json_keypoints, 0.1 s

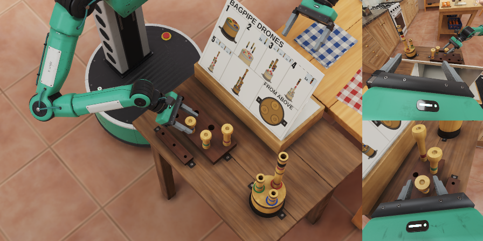R 552 -195 86, 68 39 -62, 50 -87 0, 56. L 692 154 380, 18 -89 -42, -96 -8 -25, 110. Camera 1273 -771 1952, -36 27 -89, 68 74 -5
{"right": {"points": [470.1, -241.9, 160.3, 533.2, -162.0, 86.5, 570.9, -227.5, 86.4]}, "left": {"points": [670.1, 260.4, 430.4, 629.4, 148.4, 363.9, 754.8, 158.8, 396.8]}}

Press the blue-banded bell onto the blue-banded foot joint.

{"right": {"points": [470.4, -241.7, 160.4, 542.5, -177.3, 86.6, 562.3, -211.8, 86.6]}, "left": {"points": [669.9, 260.5, 430.4, 629.3, 148.5, 363.9, 754.6, 158.9, 396.9]}}
